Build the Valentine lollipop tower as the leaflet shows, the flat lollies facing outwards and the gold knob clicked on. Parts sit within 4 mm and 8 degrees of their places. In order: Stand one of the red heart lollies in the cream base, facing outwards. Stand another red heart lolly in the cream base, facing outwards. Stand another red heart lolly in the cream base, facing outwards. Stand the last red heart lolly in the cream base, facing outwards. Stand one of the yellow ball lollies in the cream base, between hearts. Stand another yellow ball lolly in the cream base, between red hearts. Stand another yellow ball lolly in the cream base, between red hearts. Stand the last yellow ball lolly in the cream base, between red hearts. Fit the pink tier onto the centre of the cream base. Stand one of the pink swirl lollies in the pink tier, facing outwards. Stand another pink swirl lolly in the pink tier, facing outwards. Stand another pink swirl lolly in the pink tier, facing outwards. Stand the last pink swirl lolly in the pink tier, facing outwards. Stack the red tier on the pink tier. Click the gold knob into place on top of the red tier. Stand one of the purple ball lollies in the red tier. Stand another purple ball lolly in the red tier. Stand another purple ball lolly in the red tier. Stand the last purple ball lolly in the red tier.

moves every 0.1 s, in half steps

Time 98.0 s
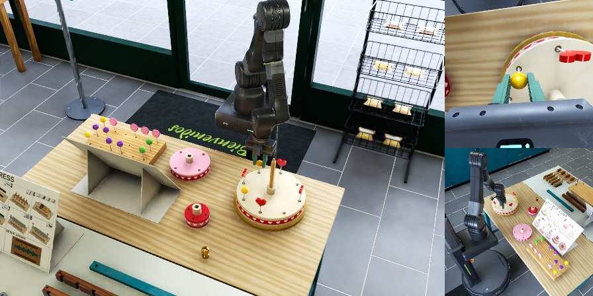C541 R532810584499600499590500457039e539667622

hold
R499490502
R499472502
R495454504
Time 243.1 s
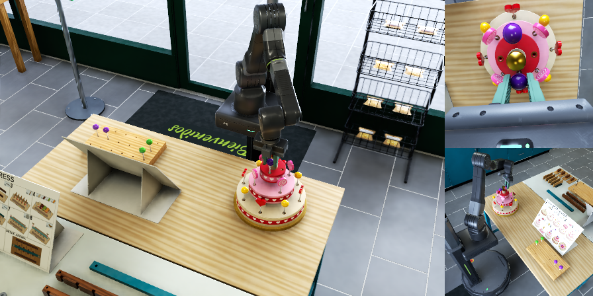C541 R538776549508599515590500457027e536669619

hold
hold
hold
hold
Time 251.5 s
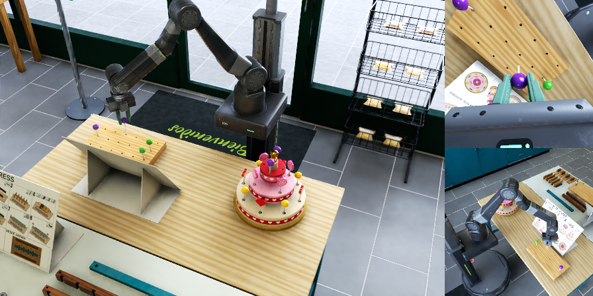C541 R392793632499600500588501547027e463676648

R596476453501488498500
R595476454500488500500
R595474454500488500500
R597474455500488500500
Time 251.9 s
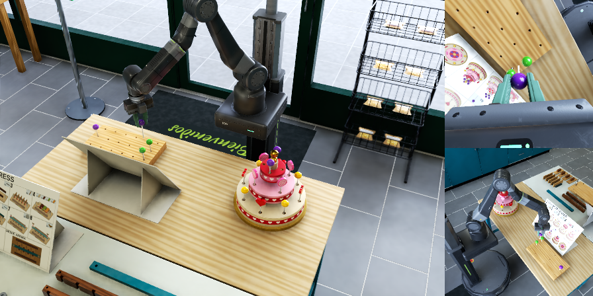C541 R412788622499600501584500555027e477668645

R596476453500488500500
R596476453500488500500
R595476454500488500500
R595476454501488498500
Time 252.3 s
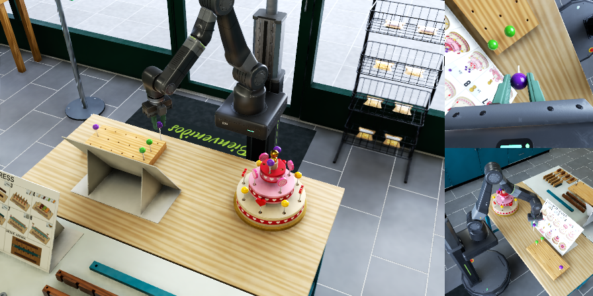C541 R433783612498600501578501562027e492661645

R595476454499488497500
R595476454498488499500
R595476454500488500500
R596476453500488500500
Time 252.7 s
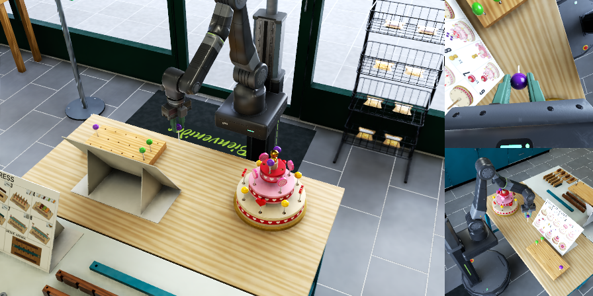C541 R453778601498600502572500569027e504658647

R596476453499488497500
R595476454499488497500
R595476454500488500500
R594476452500488500500
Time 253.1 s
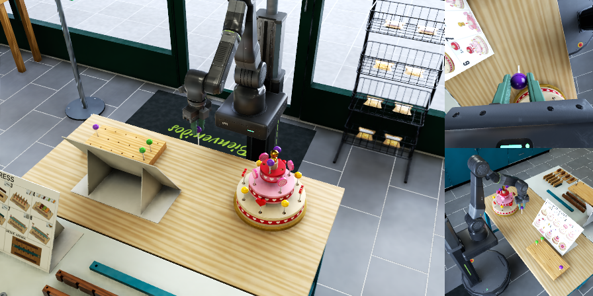C541 R473774591497600502566500575027e514655649

R594476452501488498500
R593476453499488497500
R593476453498486499500
R594476452500486500500
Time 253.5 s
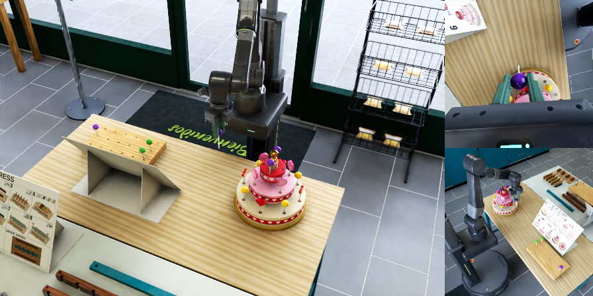C541 R494769581497600502558500581027e521655650

R594476452501488498500
R594476452499488497500
R593476453498488499500
R593476453500488500500
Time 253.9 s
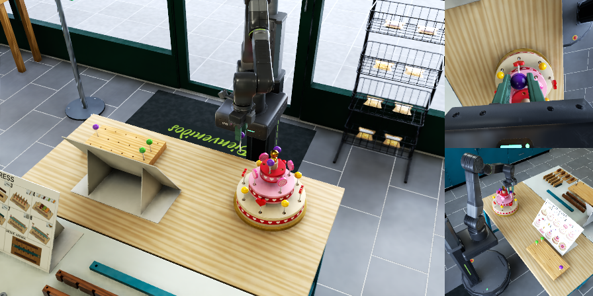C541 R514763571497600501550500586027e527655647

R591478454501488498500
R583484459501490498500
R562496470500494500500
R539504481498496499500
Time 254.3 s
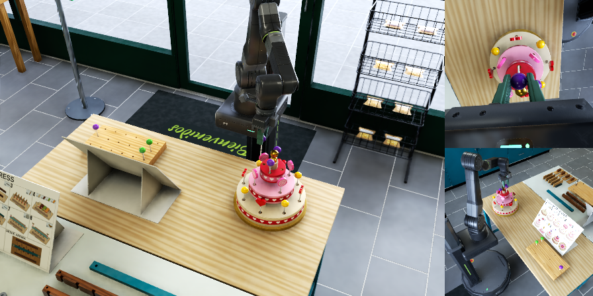C541 R532761562496600502544500590027e533658642

R516504493
R503500499
hold
hold
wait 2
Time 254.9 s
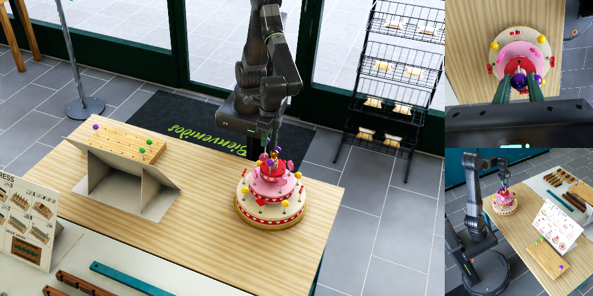C541 R534761560497600501543500590027e533658641

R495500504
hold
hold
hold
